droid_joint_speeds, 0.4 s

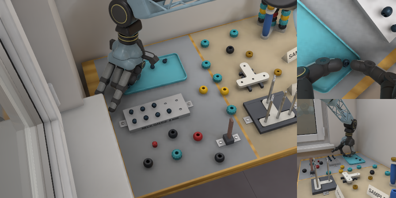R joints -9 64 38 70 -26 58 -92, 752 443 793, -15 15 -98, -70 68 21, 15, tips 0 -20 158, 30 124 158, 0 18 160, -30 125 157. Torso joints 448. Base. Camera -47 462 1715, 62 -6 -78, -19 -98 -8

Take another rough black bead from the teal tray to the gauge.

[0.00, 0.00, 0.00, 0.00, 0.00, 0.00, 0.00, 0.97, 0.000, 0.013, -0.001, 0.000, -0.006, 0.006, 0.000, -0.016, 0.000, 0.000, 0.000, 0.000, 0.000, 0.000, 0.000, 0.000]
